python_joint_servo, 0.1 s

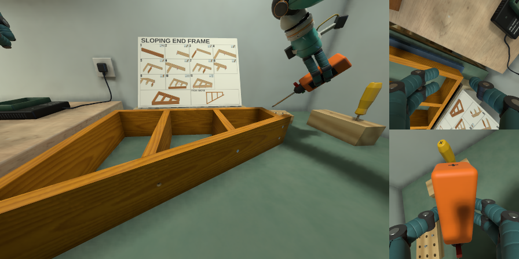R joints 111 48 -101 56 -105 96 50, 642 -390 214, 6 -66 -74, -92 26 -30, 35, tips 0 -24 144, 12 28 147, -12 28 147. L joints 129 97 -101 113 -81 76 70, 482 353 290, 35 1 -94, 82 49 31, 44, tips 0 31 145, 12 -30 147, -12 -30 147. Torso joints 456. Base. Head 0 25. Camera 199 0 233, 91 0 -42, 0 -100 0
right.servo_j([1.933, 0.842, -1.758, 0.969, -1.833, 1.674, 0.877])
right.gripper.move(0.035)
right.move_thumb(0.000, -0.024, 0.144)
right.move_index(0.012, 0.028, 0.147)
right.move_middle(-0.012, 0.028, 0.147)
left.servo_j([2.258, 1.701, -1.756, 1.975, -1.414, 1.321, 1.228])
left.gripper.move(0.044)
left.move_thumb(0.000, 0.031, 0.145)
left.move_index(0.012, -0.030, 0.147)
left.move_middle(-0.012, -0.030, 0.147)
torso.move(0.456)
base.move(0.000, 0.000, 0.000)
head.move(0.000, 0.435)

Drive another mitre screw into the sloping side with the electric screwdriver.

right.servo_j([1.938, 0.810, -1.830, 0.993, -1.961, 1.599, 0.771])
right.gripper.move(0.020)
right.move_thumb(0.000, 0.008, 0.129)
right.move_index(0.012, -0.003, 0.135)
right.move_middle(-0.012, -0.002, 0.135)
left.servo_j([2.257, 1.701, -1.757, 1.975, -1.414, 1.319, 1.227])
left.gripper.move(0.043)
left.move_index(0.012, -0.030, 0.146)
